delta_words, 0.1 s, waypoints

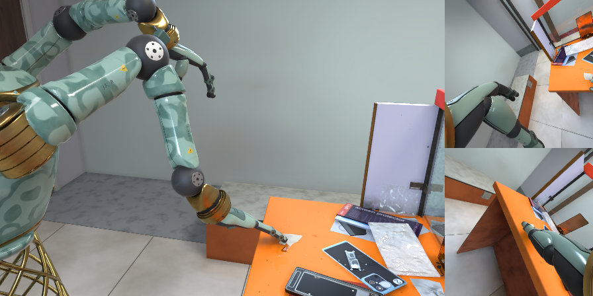R 32 421 581, 1 100 0, 96 -1 28, 26, tips 47 87 63, 22 121 81, 6 130 84. L -65 143 750, 0 100 0, -81 0 -59, 81, tips 13 10 103, 18 -89 104, 3 -89 105. Camera 1070, 0 33 94, 100 1 0

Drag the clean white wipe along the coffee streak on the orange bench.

R right 2 down 2 near 8 tipleft 1 close 1t500500500i500500499m498497504 L right 1 near 1
